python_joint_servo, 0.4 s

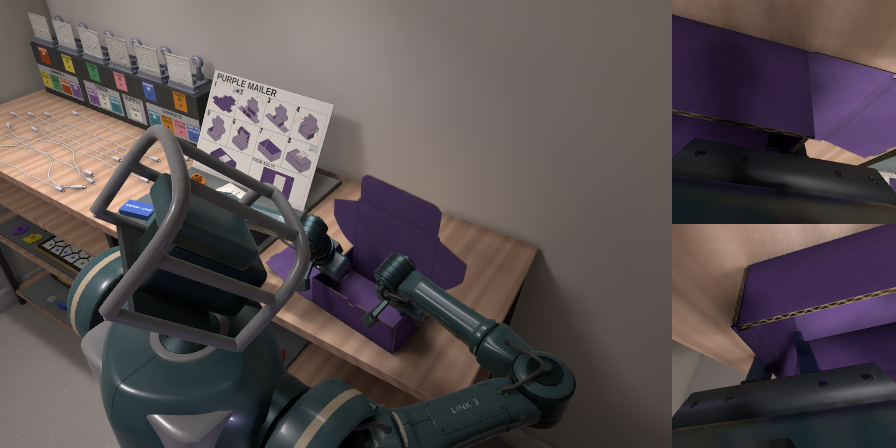R joints 91 35 -92 114 -115 84 -97, 479 -101 902, 43 0 -90, 4 100 1, 29. L joints 83 37 -87 113 -119 85 -105, 483 108 880, 42 -2 -91, 3 100 0, 2. Torso joints 316. Base. Camera -212 -426 1726, 62 48 -61, 62 -78 2
right.servo_j([1.593, 0.613, -1.608, 1.994, -2.006, 1.467, -1.693])
right.gripper.move(0.029)
left.servo_j([1.453, 0.641, -1.515, 1.979, -2.076, 1.480, -1.825])
left.gripper.move(0.002)
torso.move(0.316)
base.move(0.000, 0.000, 0.000)

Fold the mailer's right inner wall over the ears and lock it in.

right.servo_j([1.585, 0.643, -1.622, 1.999, -2.009, 1.455, -1.724])
right.gripper.move(0.008)
left.servo_j([1.441, 0.633, -1.528, 1.975, -2.093, 1.469, -1.819])
left.gripper.move(0.000)
torso.move(0.315)
base.move(0.000, 0.000, 0.001)
